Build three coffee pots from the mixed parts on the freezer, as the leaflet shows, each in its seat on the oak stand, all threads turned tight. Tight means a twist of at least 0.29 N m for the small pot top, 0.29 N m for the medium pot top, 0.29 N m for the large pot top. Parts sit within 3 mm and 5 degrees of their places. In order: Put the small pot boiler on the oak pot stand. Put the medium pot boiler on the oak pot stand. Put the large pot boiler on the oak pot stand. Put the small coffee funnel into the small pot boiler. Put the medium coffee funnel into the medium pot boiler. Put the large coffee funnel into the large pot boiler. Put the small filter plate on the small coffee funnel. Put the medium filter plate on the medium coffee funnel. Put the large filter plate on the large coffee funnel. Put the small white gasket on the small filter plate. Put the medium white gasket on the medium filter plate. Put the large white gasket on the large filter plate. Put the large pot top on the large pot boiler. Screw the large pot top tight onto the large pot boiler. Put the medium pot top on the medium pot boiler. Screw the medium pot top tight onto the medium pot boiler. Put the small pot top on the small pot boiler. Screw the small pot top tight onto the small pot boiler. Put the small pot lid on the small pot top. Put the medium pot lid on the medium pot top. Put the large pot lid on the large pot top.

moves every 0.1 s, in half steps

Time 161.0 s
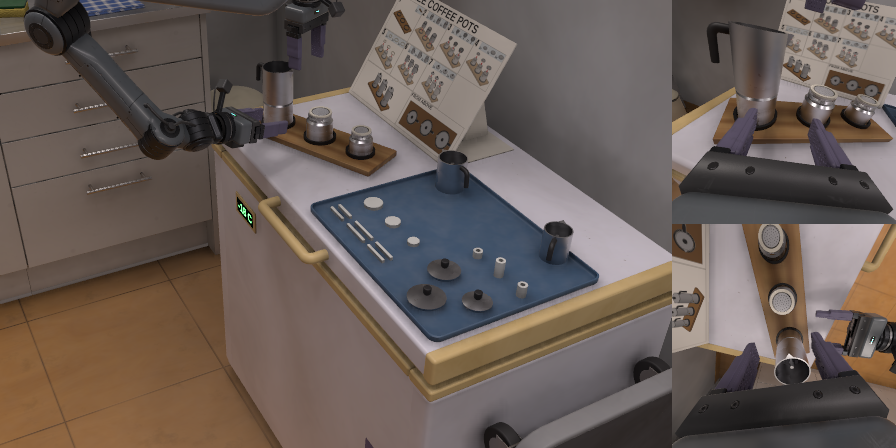C535 R493699676500600500453500412074e549598648 L475730668569522569570500429072e374661630

R594512440499398502500 L566502456
R595512439497398500500 L557502459500498500500
R596512437500398500500e577464455 L543500471
R595512439500396500500 L527500481
R594510440500396500500 L512500492
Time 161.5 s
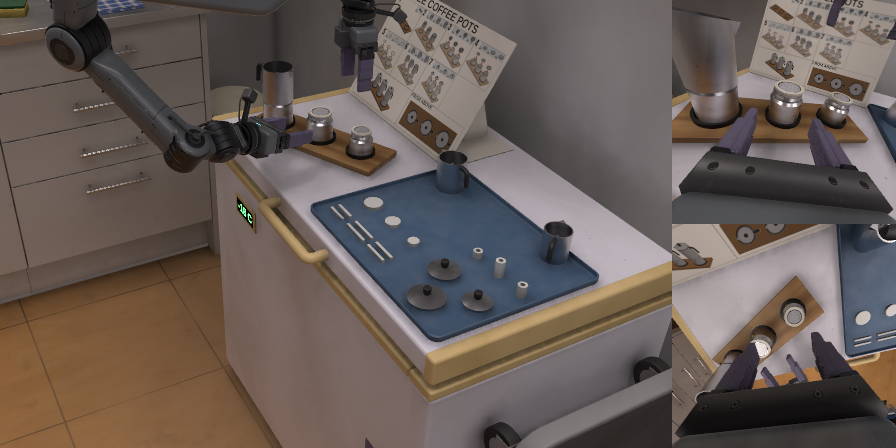C535 R517702660500600500540500408074e572589636 L486730659568522570571500430072e385666624

R594512440500398500500
R595512439500398500500e561474439
R595512439500396500500e557474435
R594512440500398500500e552478431
R591512441500400500500
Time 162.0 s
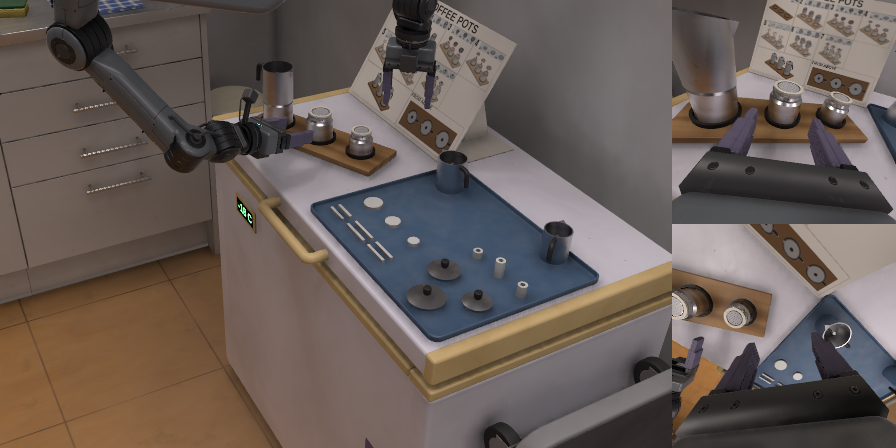C535 R543705643500600500598500482074e589582618 L487730659568522570571500430072e385666623

R587510442500404500500e548494418
R584510445500408500500e549510400
R574516452500418500500e542522400
R561522457500432500500e531534409 Le500502503
R543534473501452498500e516540438
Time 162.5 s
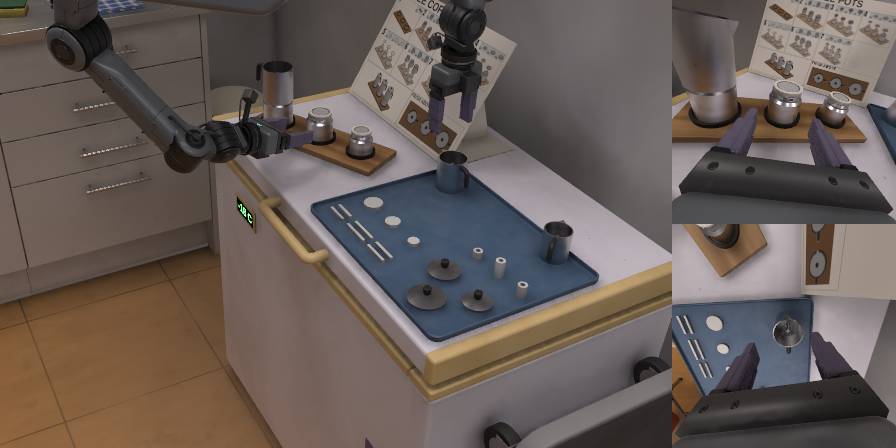C535 R566710628500600500578500563074e601586592 L487730659568522570571500430072e385666624

R524550486501472498500e505542475
R509548495500488500500e497540497
R504534498e496530502 L500500500
R503518500e499512502
Re499504502
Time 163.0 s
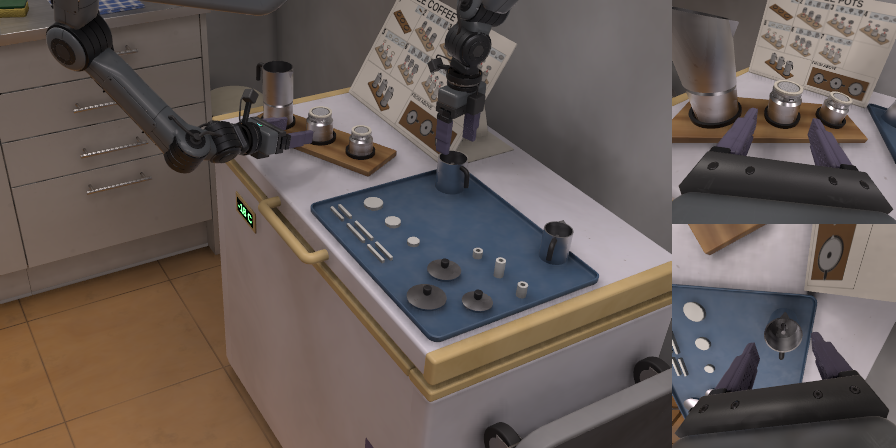C535 R568720627500600500572500569074e601594589 L487730659568522570571500430072e385666624

R499500502
hold
hold
R500504500
R500518500e499514502
R498532499e495530503
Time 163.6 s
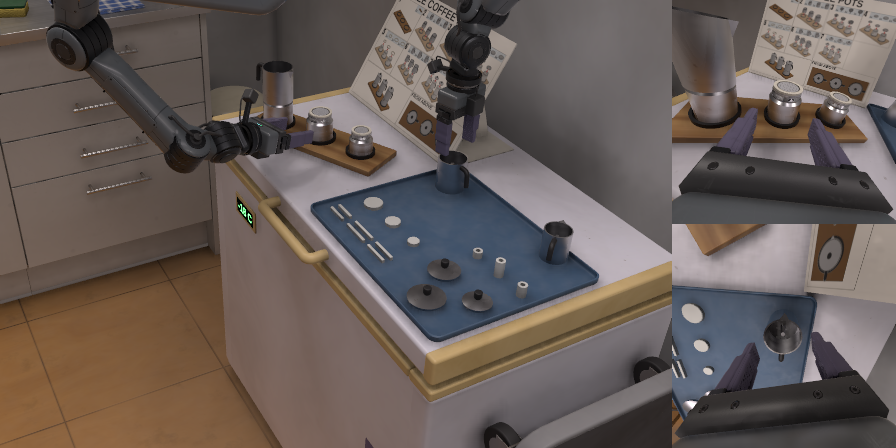C535 R568721627500600500572500569074e601596589 L487730659568522570571500430072e385666624

R497540500e493536505
R499544502500498500500e492536506
R499538502e493530505
R498526499e495520503
R500518500e497516497
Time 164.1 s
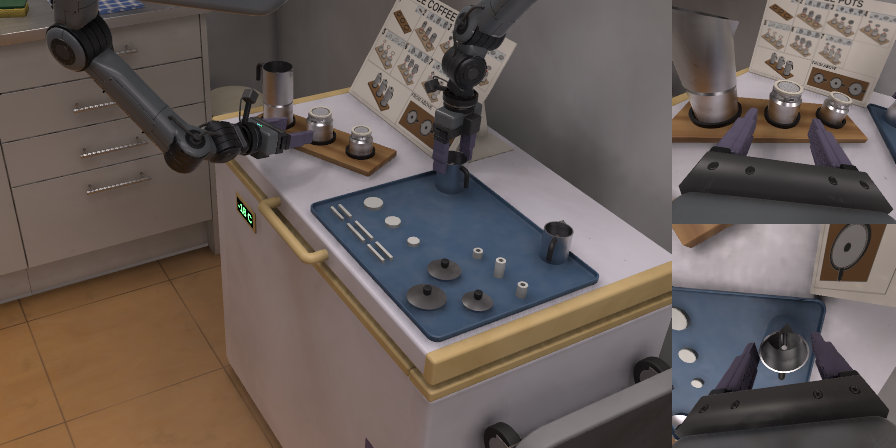C535 R568732627500600500572500570074e599604591 L487730659568522570571500430072e385666624

R500514500e497514497
R500508500
hold
hold
R500500500500500500476
hold
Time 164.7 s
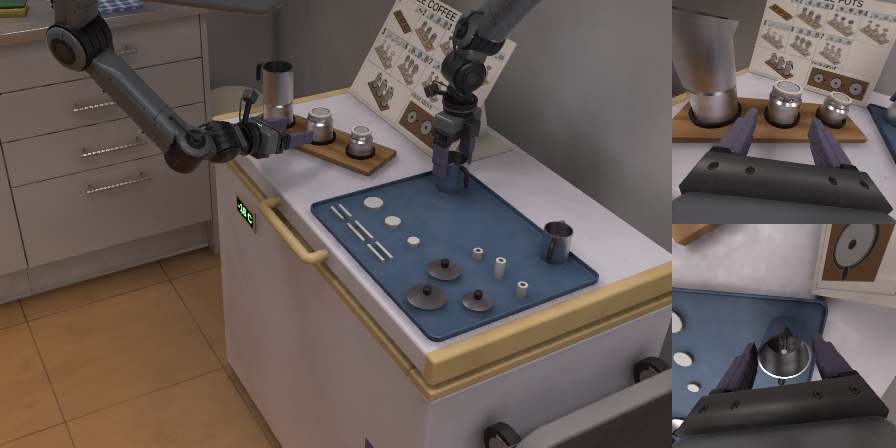C535 R568734627500600500572500570074e598606590 L487730659568522570571500430072e385666624

hold
hold
hold
hold
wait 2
R497474500 L513504513
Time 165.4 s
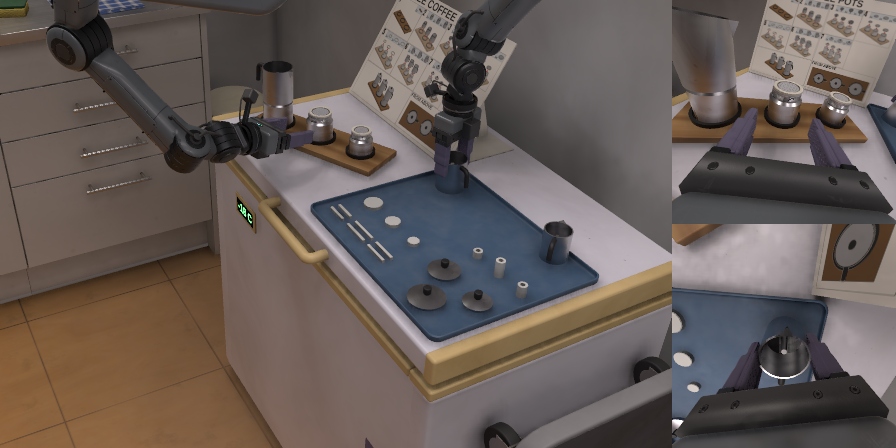C535 R568733627500600500572500570061e598606590 L487731659568522569571500430072e385666624

R491446505500498500500 L524506525500502500500
R470432524500490500500 L531506531
R438430540500482500500 L530510533
R410442555500474500500 L528512531
R399458565497470500500 L528512529
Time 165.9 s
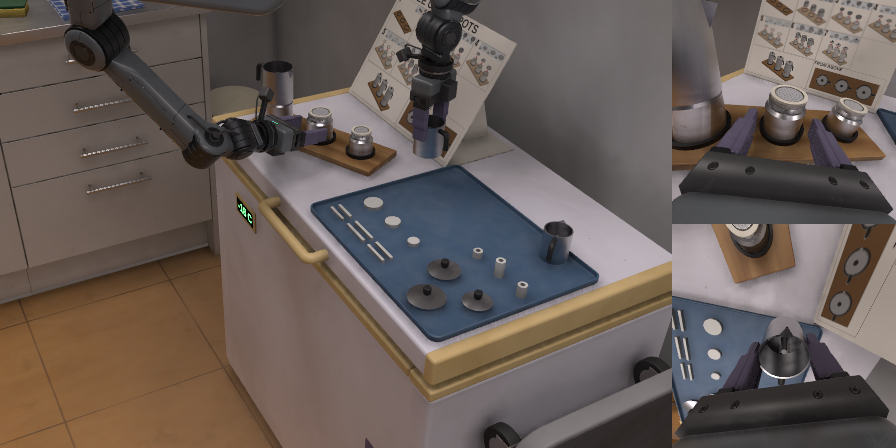C535 R552716637500600500559500580061e598601595 L496733668569522569571500429072e393667625

R394464568497468500500e452502611 L524508525
R392466567500468500500e443498609 L519506518
R394466565500468500500e436498602 L513506513
R394466565500468500500e429494597 L509504508
R394464568502468501500e422490591 L503502505
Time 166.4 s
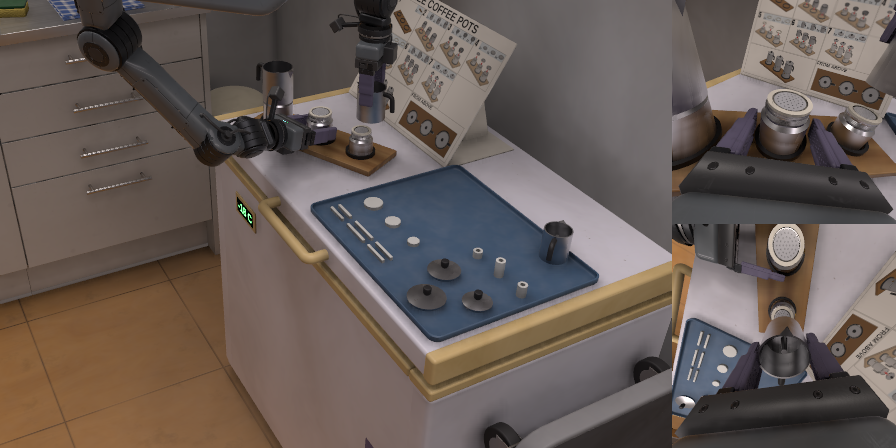C535 R522707656500600500532500595061e582601625 L500735672569522569571500429072e399667626

R394466568500468500500 L500502503499500502474
R398472563500470500500 L500500500
R407484555500474500500
R437514538502482501500
R466540522502490501500
